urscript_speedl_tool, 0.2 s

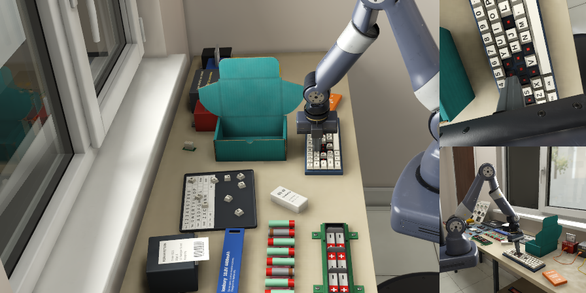R 194 1017 1529, 2 97 22, 99 0 -11, 0. Base. Camera 1057, -5 54 84, 100 9 0

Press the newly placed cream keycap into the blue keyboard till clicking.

speedl(in_tool([0.008, -0.002, -0.032, 0.00, 0.00, 0.00]), a=5)
rq_move(255)
set_base([0.000, 0.000, 0.00])
